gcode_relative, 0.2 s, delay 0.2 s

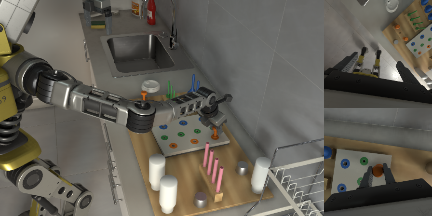R 526 -567 74, 41 -9 -91, -21 -98 0, 29. L 399 -49 397, 0 0 -100, 0 -100 0, 110. Base. Camera -454 -1072 949, 63 51 -58, 64 -77 2

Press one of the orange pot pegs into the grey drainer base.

T1 G91 G1 X0.3 Y-0.1 Z-3.2 A0.0 B0.0 C0.0 S0.0
